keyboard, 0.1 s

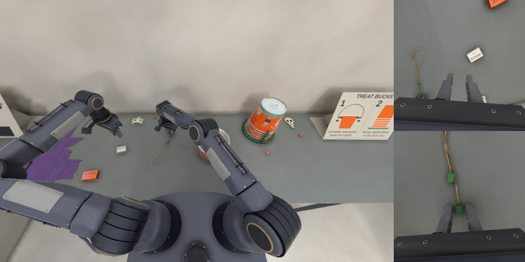R -169 753 523, 1 100 0, -91 1 40, 25. L -401 584 396, 0 100 0, -92 0 39, 25. Base. Head 0 54. Camera 776, 0 81 58, 100 0 0

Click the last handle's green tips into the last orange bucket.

R> a1 f1 s1
